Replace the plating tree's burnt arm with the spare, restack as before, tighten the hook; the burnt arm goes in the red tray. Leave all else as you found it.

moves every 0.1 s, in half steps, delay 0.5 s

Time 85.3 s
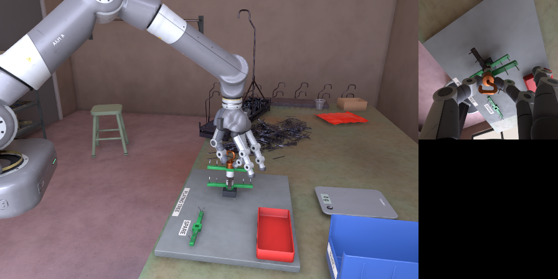C521 R518608489500600500588500452022t500476675i530599675m500521678r470600675e437490462

R498500499499392502500
R498500499499390502500
R498500499502390501500
R498500499502392501500
R500500500500392500500
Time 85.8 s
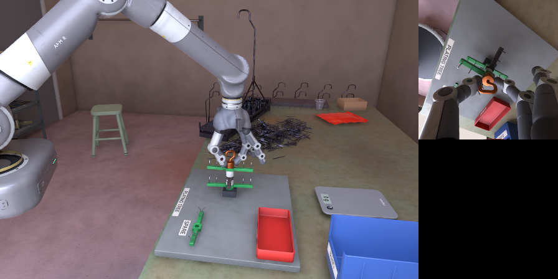C521 R518608489501600500586499551022t500476675i530599675m500521678r470599675e441488453

R500500500500392500500
R498500499500392500500
R498500499500392500500
R500500500500392500500t500509497m500485495
R500500500500394500500t500504499m500494498
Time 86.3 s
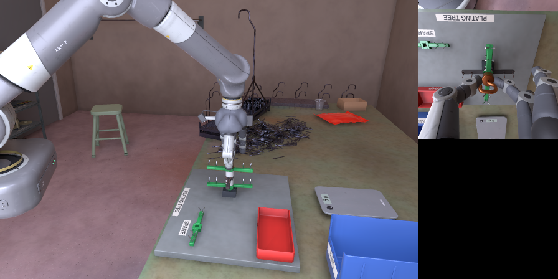C521 R518607489500600500500500600022t500476675i530599675m500521677r470599675e445488445

R501500498500398500500t500499500m500501500
R500500500500432500500t500498500m500502500
R500500500500474500500t500497500m500503500
Rt500496500m500503500
Rt500494500i500511493m500505500r500511493
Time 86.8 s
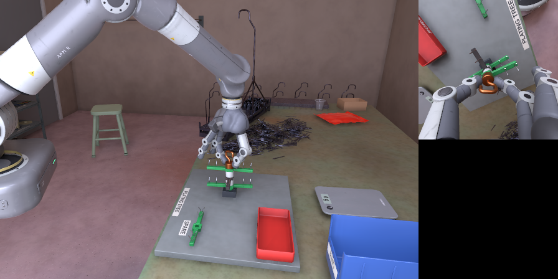C521 R518607489500600500414500551022t500476675i530599675m500521678r470599675e449490437

Ri500518488r500518488
Rt500498500i500519487m500503500r500519487
Ri500515489m500502500r500515489
R500500500500508500500i500509493r500509493
R500500500500532500500i500505496r500505496
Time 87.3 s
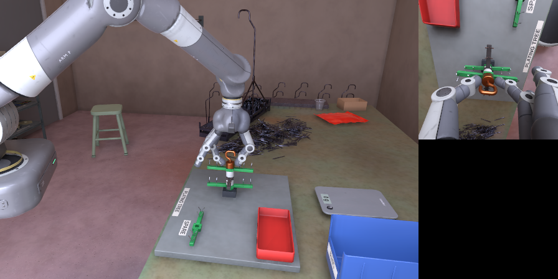C521 R518607489500600500401500512030t500472676i530599675m500525678r470600675e450491435

R500498500500560500500
R500498500500586500500i500501499r500501499
R500500500500602500500e482490532
R500500500500608500500
R500498500500608500500i500502498r500502498
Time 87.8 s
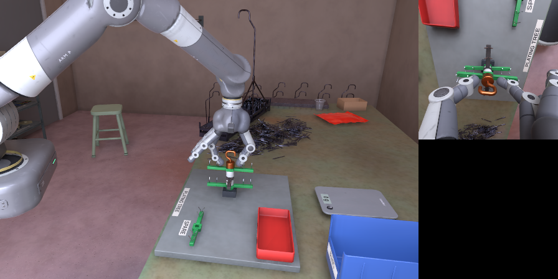C521 R518607489500600500402500518037t500468676i530623659m500529678r470623659e450491436

R501500498498608499500
R500500500500608500500
R499500502500608500500i500503497
R498498499500610500500
R500500500500608500500
